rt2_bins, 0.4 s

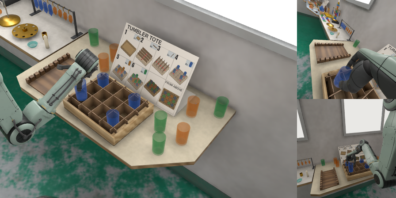R 482 76 160, -12 13 -98, 72 69 0, 31, tips 20 22 148, 19 90 150, 8 54 76, -13 52 68. Base. Camera -168 -810 1160, 55 43 -72, 64 -77 3

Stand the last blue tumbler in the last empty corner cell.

0 128 127 93 128 128 128 220 128 128 128 128 128 128 128 128 128 128 128 128 128 128 128
